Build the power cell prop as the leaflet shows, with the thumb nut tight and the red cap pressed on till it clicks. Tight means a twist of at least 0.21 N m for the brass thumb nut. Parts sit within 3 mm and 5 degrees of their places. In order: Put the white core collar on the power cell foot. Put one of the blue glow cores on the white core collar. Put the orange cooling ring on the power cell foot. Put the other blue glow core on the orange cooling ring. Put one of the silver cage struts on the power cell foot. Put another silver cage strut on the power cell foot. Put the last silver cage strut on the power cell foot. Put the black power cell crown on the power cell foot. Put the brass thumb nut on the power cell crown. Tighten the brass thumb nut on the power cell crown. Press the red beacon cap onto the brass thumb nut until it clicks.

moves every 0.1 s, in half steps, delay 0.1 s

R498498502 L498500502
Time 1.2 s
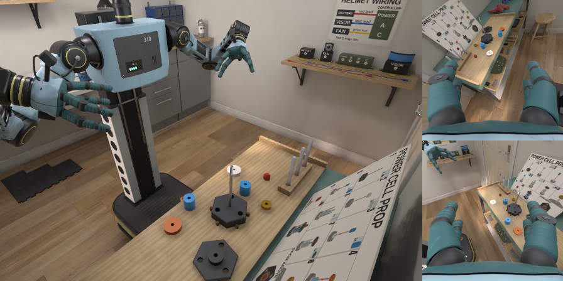C534 R438558372587538532533504406111t519434631i519566631m481566631r481434631e353586399 L521570481484549414408524531112t519566631i519434631m481434631r481566631e497587581

B503497500
B511489500
B521478500
B531468500
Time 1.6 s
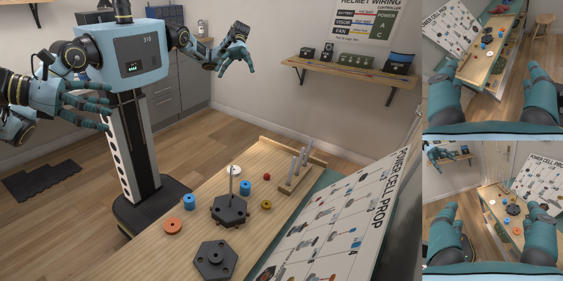C534 R439557370587538532533503406111t519434631i519566631m481566631r481434631e353586397 L522570479484549414408524530112t519566631i519434631m481434631r481566631e497587579

R499508486 L499500486 B538461500
B541458500
B540459500
B536463500
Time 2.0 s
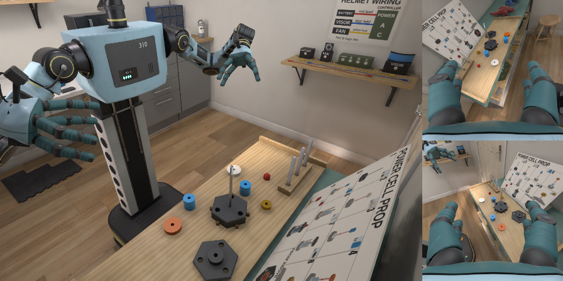C534 R440558345587538532533504406111t519434631i519566631m481566631r481434631e355586375 L523570454484549414408524531112t519566631i519434631m481434631r481566631e498587557

B530469500
B521479500
B510490500
hold
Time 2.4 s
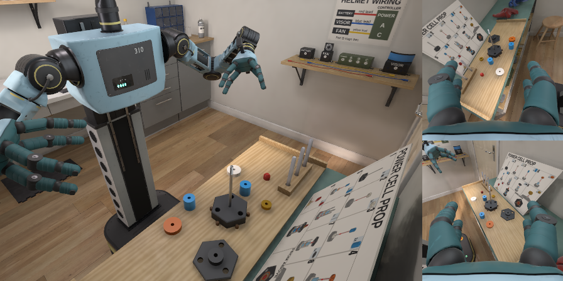C534 R441558328587538532533504406111t519434631i519566631m481566631r481434631e356586357 L524570437485550415408524531112t519566631i519434631m481434631r481566631e499588539

hold
hold
hold
hold
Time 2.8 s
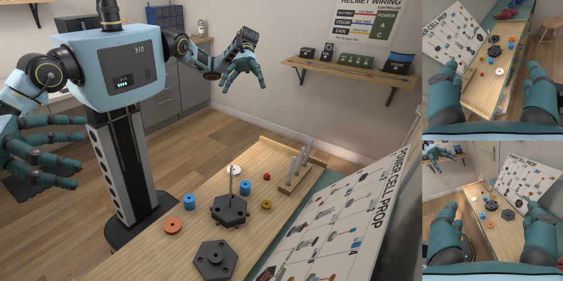C534 R441557330587538532533503406111t519434631i519566631m481566631r481434631e356586356 L524570439484549414408524531112t519566631i519434631m481434631r481566631e499587538

hold
hold
hold
hold
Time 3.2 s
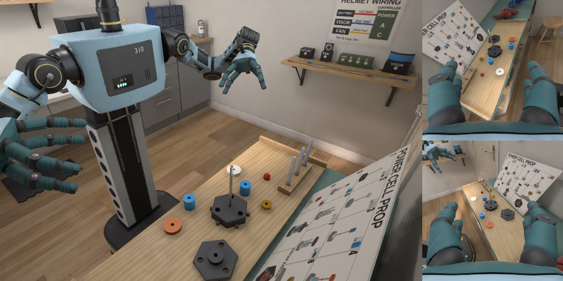C534 R441558329587538532533504406111t519434631i519566631m481566631r481434631e356586356 L524570438484549414408524531112t519566631i519434631m481434631r481566631e500587538

hold
R507488507512502495500t500503500i500497500m500497500r500503500 L495486492493496511500t500497500i500504500m500504500r500496500
R517472515529504490500t500512500i500488500m500488500r500512500 L492470481484492525500t500488500i500512500m500512500r500488500
R530452525552508484500 L489446467470488548500t500488500i500512500m500512500r500488500
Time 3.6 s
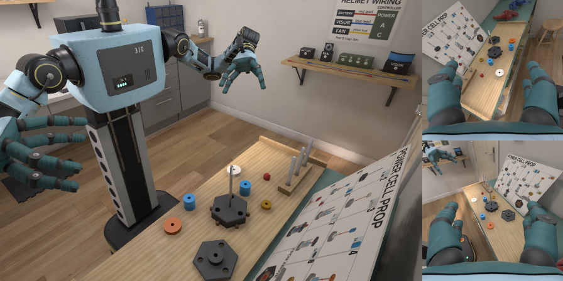C534 R442557330587536533533507406111t519436631i519564631m481564631r481436631e356586356 L524569437484547413407522529112t519564631i519436631m481436631r481564631e500588538

R538434529572508478500t500511500i500489500m500489500r500511500 L487426459460484565500t500489500i500511500m500511500r500489500
R538424529590508478500t500511499i500490499m500490499r500510499 L491412459455484580500t500489500i500511500m500511500r500489500
R534416527600504477500t500511500i500489500m500489500r500511500 L499406464454484590500t500489500i500511500m500511500r500489500
R526416520604500479500t500511500i500489500m500489500r500511500 L508404473454486596500t500490500i500511500m500511500r500489500
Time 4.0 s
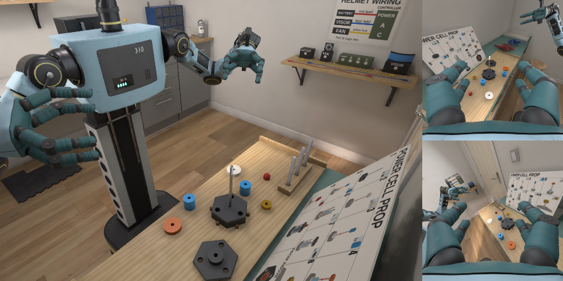C534 R449545334592510539531543415082t519452631i519550631m481550631r481450631e360589356 L522556430479520404402489519082t519548631i519450631m481450631r481550631e500591534

R521420512606496481500t500512500i500488500m500488500r500512500 L518408479455488601500t500497500i500505500m500505500r500495500
R516426501608490483500t500510500i500489500m500489500r500511500 L529416488457492603500t500488499i500519499m500519499r500481499
R511432493608486485500t500505500i500496500m500496500r500504500 L537424495459494603500t500497500i500504500m500504500r500496500
R507438487607484487500t500503500i500495500m500495500r500505500 L546436500461496603500t500486498i500519497m500519497r500481497
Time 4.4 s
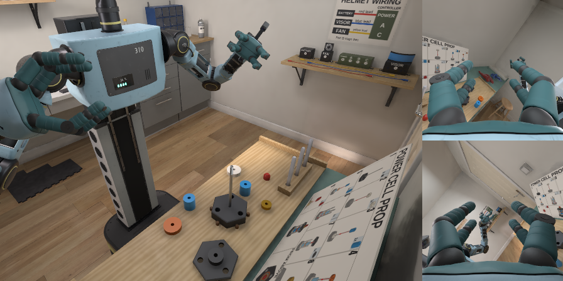C534 R453530336590476536539581457056t519465631i519537631m481537631r481463631e364593358 L526540426485484402424439522057t519537631i519464631m481464631r481536631e499596528

R504446478605482489500t500503499i500495499m500495499r500505499 L554446505463498603500t500504500i500494500m500494500r500506500
R504456472605478489500t500511498i500484497m500484497r500516497 L561458509463502603500e497498506
R503464466605474489500t500504499i500494499m500494499r500506499 L567470510465504603500e502486518
R505474460605472491500t500497501i500502501m500502501r500498501 L571484510465504605500i500495500m500495500r500505500
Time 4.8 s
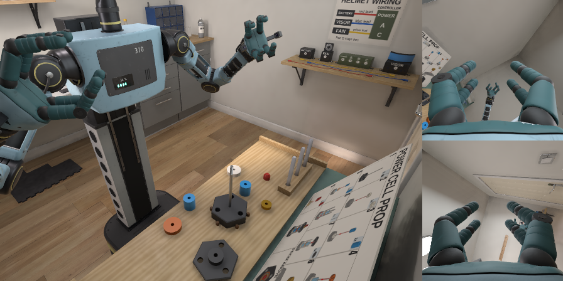C534 R454521331584451523546587518040t519472630i519528630m481528630r481472630e365596360 L536530426503459409471412538059t519539631i519463631m481463631r481537631e499598526

R506484456603472491500t500494501 L573496510465504605500
R506494454603472491500i500505501m500505501r500495501 L573510512465506603500
R508502455603470491500 L573524512465506603500
R510514453601468491500 L571538510465506603500
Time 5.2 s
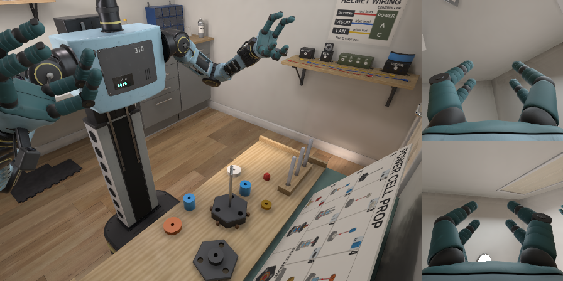C534 R455518323579438502542555572049t519467631i519532631m481532631r481468631e364596361 L550529428528452417528421555064t519540631i519460631m481460631r481540631e500593532

R514524453601468491500 L570550508465506603500
R516534455601468491500 L566562506465504603500
R518542457601470491500 L560574503467504606500
R521552462601470491500 L550584500467504606500
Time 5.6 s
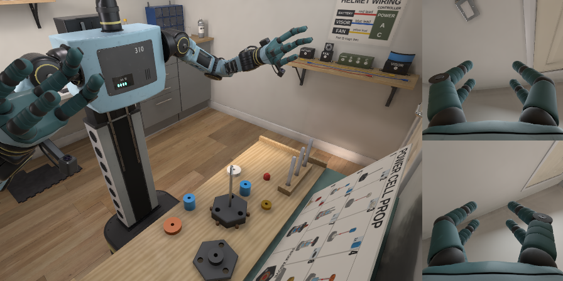C534 R458522314577440479526499597049t519467631i519533631m481533631r481467631e361595362 L562538429553460425567465566064t519540631i519460631m481460631r481540631e503587536

R523562466601470491500 L540594497467504604500
R526570474601472491500 L529600494465502603500
R528578478603474491500 L519606492465500603500
R529586488603476491500 L505608488467498604500
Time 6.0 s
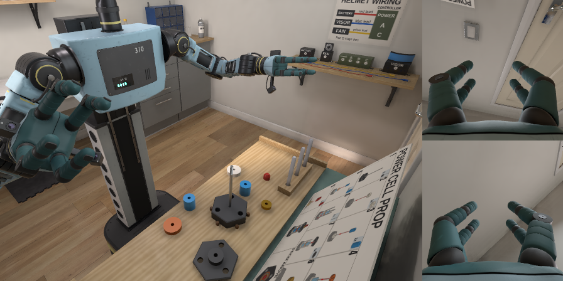C534 R462534307579454459507441581050t519467631i519533631m481533631r481467631e358594362 L570555429569484430572525565064t519540631i519460631m481460631r481540631e504585536

R528592496603476491500 L493612485467498604500
R530598507603478493500e503508506 L479610482467498604500
R529602517603480495500 L466606477465498601500
R528602528600484499500 L451596468461500601500
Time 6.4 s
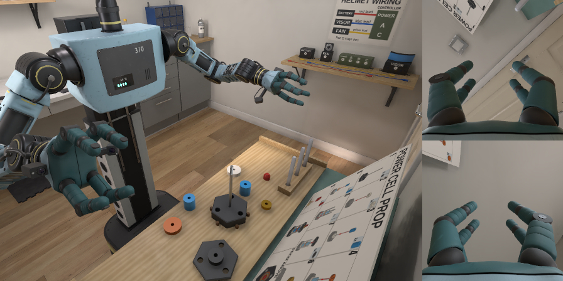C534 R468551306584479449494405530050t519467631i519533631m481533631r481467631e358594362 L569575426570515430539574555064t519540631i519460631m481460631r481540631e503590532

R525602536598486500500 L439586461459502599500
R522602546596488502500 L431576458459500599500
R519598554592490504500 L423570457461500601500
R517594564590492506500 L419566459463496603500
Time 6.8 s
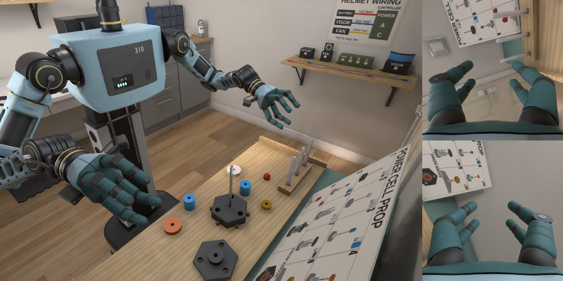C534 R472570313588508453493405471050t519467631i519533631m481533631r481467631e360597365 L558591419555535424486593533064t519540631i519460631m481460631r481540631e499597527

R512592569586494509500 L415562463467494604500
R507588577583496511500 L411558466471492604500
R503584581581496515500 L408554468477490604500
R499578586579498517500 L404550472483488605500
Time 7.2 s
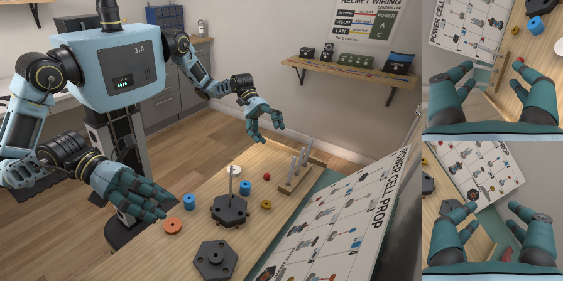C534 R475587325588534466498432427050t519467631i519533631m481533631r481467631e363602369 L543603412531547418431571514064t519540631i519460631m481460631r481540631e492605520

R494574590577498521500 L402548475487488605500
R490568595572498522500 L405548480494490596500
R485562599568498524500 L413544484499492582500
R485554599558496523500 L429540490505498555500
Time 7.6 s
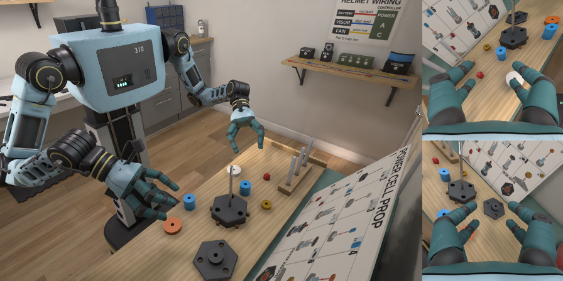C534 R474600341583554488504471404050t519467631i519533631m481533631r481467631e365605373 L526612407506553415402519504064t519540631i519460631m481460631r481540631e484611513

R488544593546494522500 L448534494506504529500
R493530578531490515500 L470524497505504510500
R499518558517490508500
R501508534
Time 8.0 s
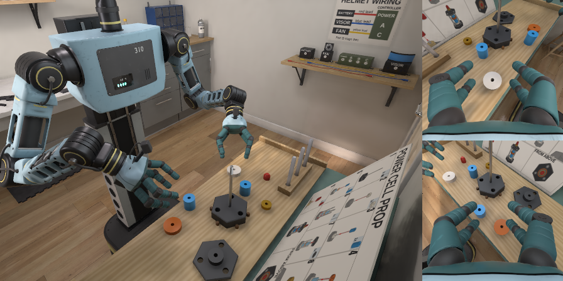C534 R472608357577564506510498400050t519467631i519533631m481533631r481467631e365607376 L517617406496556417400500505064t519540631i519460631m481460631r481540631e480613512

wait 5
R498498502 L498498502
hold
hold
hold
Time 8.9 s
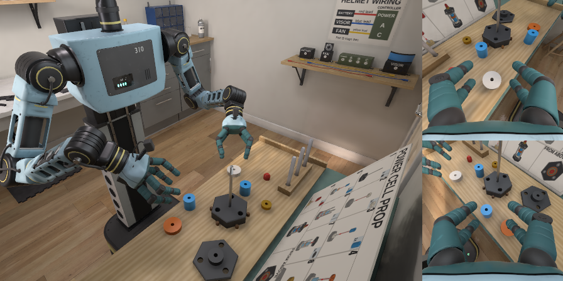C534 R472608360576564509512500401050t519467631i519533631m481533631r481467631e365607376 L517617406496556417400500505064t519540631i519460631m481460631r481540631e480613512

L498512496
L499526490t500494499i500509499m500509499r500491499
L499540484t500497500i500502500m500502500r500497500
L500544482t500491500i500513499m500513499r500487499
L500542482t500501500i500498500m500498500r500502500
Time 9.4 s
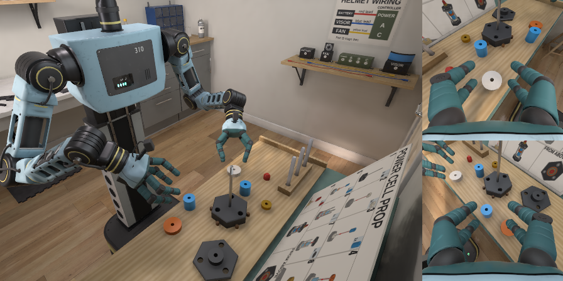C534 R472608360576564509512500401050t519467631i519533631m481533631r481467631e365607376 L517621404496556417400500505056t519537631i519464631m481464631r481536631e479613511

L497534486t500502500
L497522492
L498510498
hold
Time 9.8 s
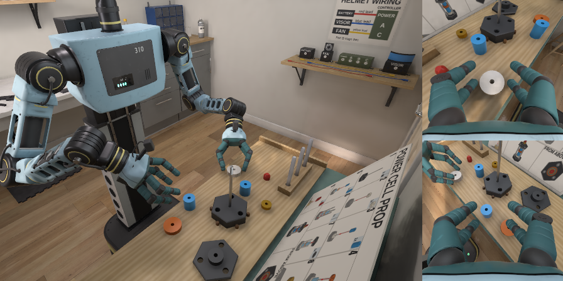C534 R472608360576564509512500401050t519467631i519533631m481533631r481467631e365607376 L517628401496556417400500505057t519537631i519464631m481464631r481536631e478614509

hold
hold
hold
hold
